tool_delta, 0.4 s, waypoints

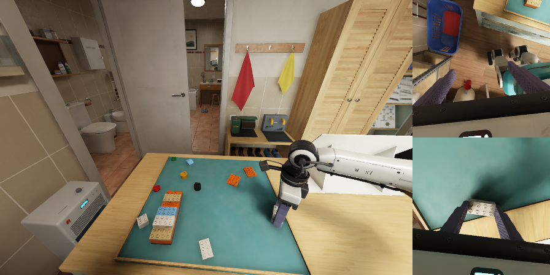R 255 472 300, 0 100 0, 49 0 87, 62. L -330 176 -37, 0 100 0, 94 0 34, 128. Base. Head -20 29. Camera 500, 0 48 88, 100 0 0

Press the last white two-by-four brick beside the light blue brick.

R526488472500500510487 B500500500 E501500
